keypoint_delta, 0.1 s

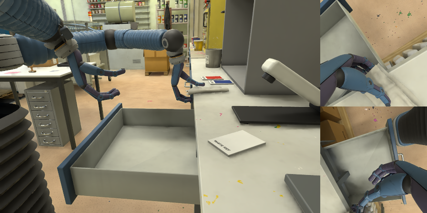R -134 141 611, 88 34 34, -31 94 -12, 52, tips 15 8 144, 23 75 142, 6 75 142, -10 76 137. L 145 251 855, 76 65 4, 65 -76 3, 68, tips 14 0 143, 23 -83 142, 6 -83 142, -10 -83 138. Camera 1111, -1 35 94, 100 3 0

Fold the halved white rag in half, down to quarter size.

R500500500501496501498504500t500500500i500500500m500500500 L499500500498502499504496500t500499500i500502500m500502500r500502500
